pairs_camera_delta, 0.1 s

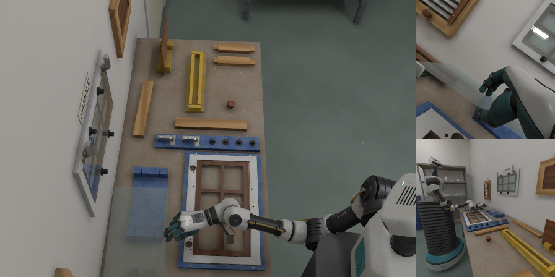R -122 347 1687, -68 57 46, -67 -24 -70, 30, tips 15 24 124, 24 69 126, 7 69 125, -10 40 66, -21 39 59. Base. Camera 1657, 3 -57 -82

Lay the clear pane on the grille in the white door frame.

position x=-7 y=+10 z=+15 rotation rx=+0.0 ry=+0.0 rz=+0.1 grip=+1 thumb thumb_x=+0 thumb_y=+0 thumb_z=+0 index index_x=-1 index_y=+0 index_z=+0 ring ring_x=+0 ring_y=+0 ring_z=+0 little little_x=+0 little_y=+0 little_z=+0 | base forward=+0 left=+0 turn_left=+0.0
